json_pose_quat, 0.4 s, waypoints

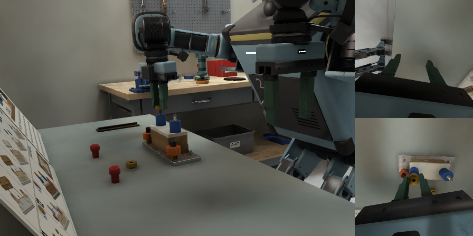R 499 -64 131, -1 0 -100, -26 97 0, 26. L 444 373 167, 0 0 -100, 100 -1 0, 65. Base. Camera 864 785 290, -43 -88 -21, -89 45 -5
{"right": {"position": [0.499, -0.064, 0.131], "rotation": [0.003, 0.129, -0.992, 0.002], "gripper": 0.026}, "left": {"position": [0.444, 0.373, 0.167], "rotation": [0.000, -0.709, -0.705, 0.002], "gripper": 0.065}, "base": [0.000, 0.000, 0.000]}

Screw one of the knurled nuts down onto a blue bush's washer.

{"right": {"position": [0.499, -0.064, 0.121], "gripper": 0.000}, "left": {"position": [0.445, 0.373, 0.168]}}
